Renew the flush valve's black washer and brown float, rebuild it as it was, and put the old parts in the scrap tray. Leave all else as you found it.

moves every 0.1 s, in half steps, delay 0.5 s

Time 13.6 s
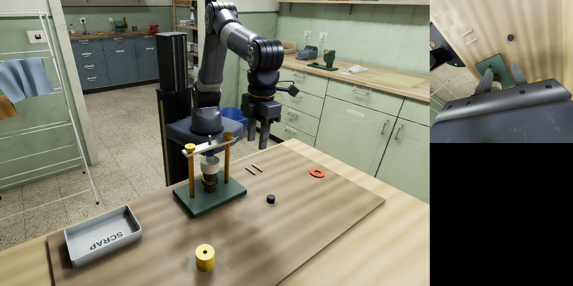C529 R524584409501600500540499408042e500513490

R470488515500534500500
R470494515500534500500
R470500515500536500500
R470500515500536500500
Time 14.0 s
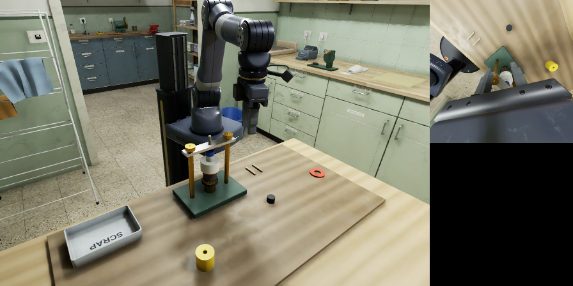C529 R518576413500600500514500401042e497510495

R470508515500534500500
R476520514500528500500
R484538509500518500500
R493550504500508500500
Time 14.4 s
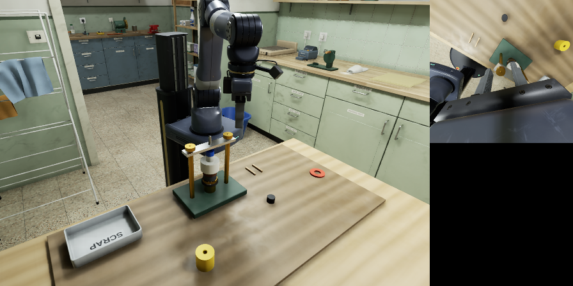C529 R511574416500600500487500401042e495508499

R498546501
R498532501
R498516501
hold
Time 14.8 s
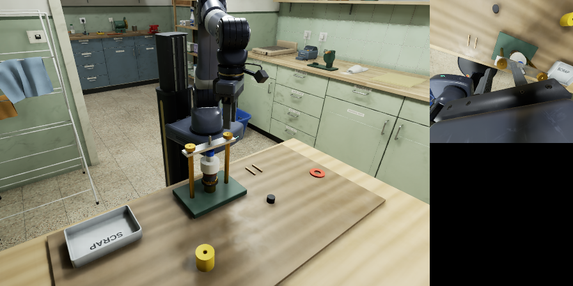C529 R506579418501600500467500406042e493507501

R501498502
R501498502500500500476
hold
hold
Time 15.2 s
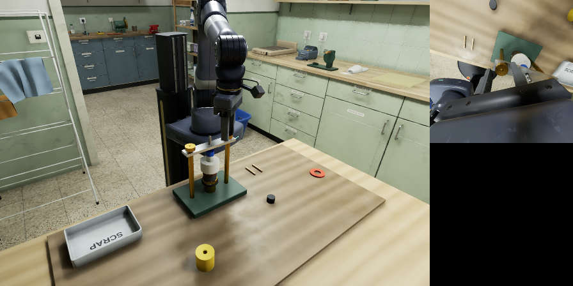C529 R506586418501600500465500406042e493508500

hold
hold
hold
hold
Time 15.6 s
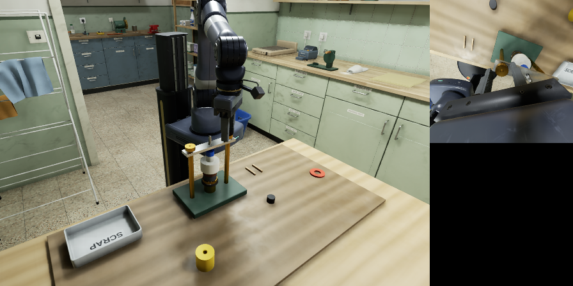C529 R506586419500600500465500406031e493508500

hold
R499498503500454500500
R499498503500408500500
R499498503500392500500
R499498503500390500500
R499498503500390500500
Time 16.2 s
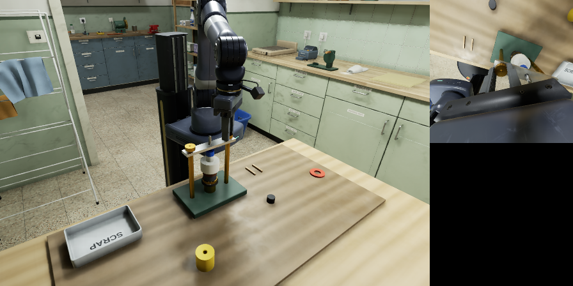C529 R506586418500600500465500406026e493508500

R500498504500390500500
R500498504500388500500
R500498504500388500500
R499498505500388500500
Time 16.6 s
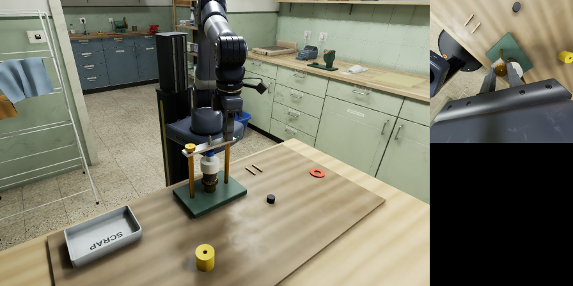C529 R506586418500600500538500408026e493508500

R499498505500388500500
R499498505501388502500
R499498505501388502500
R499498505501390502500
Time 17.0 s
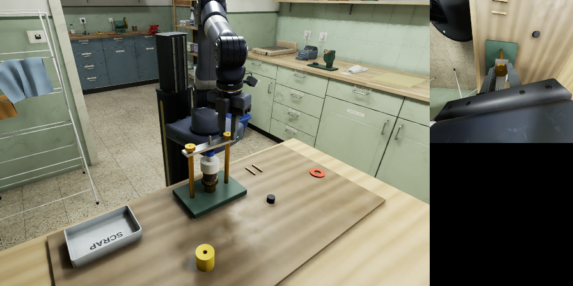C529 R506586418500600500594500465026e493508500

R499498505501388502500
R499498505501390502500
R496498505501390502500
R496498505501390502500
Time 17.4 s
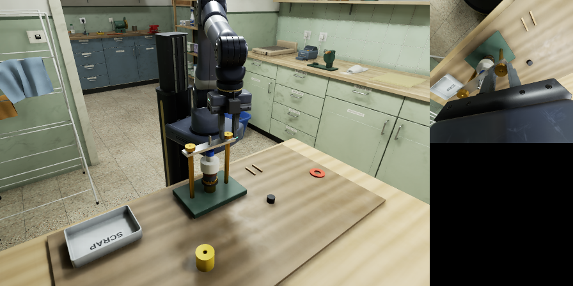C529 R506586418501600499589500546026e493508500

R496498505501390502500
R496498505500390500500
R498498504500388500500
R498498504500388500500
